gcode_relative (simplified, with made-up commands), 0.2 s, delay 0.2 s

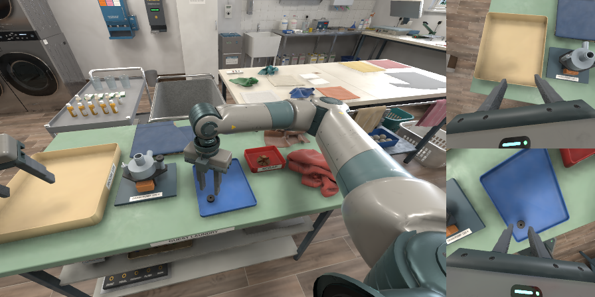R 496 -160 72, 1 0 -100, -73 -68 0, 41. L 592 271 210, 40 3 -91, 6 -100 0, 77. Base. Head -25 40. Camera 133 -36 561, 69 -33 -64, -43 -90 0

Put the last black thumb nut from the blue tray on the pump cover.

T1 G91 G1 X0.0 Y0.8 Z0.1
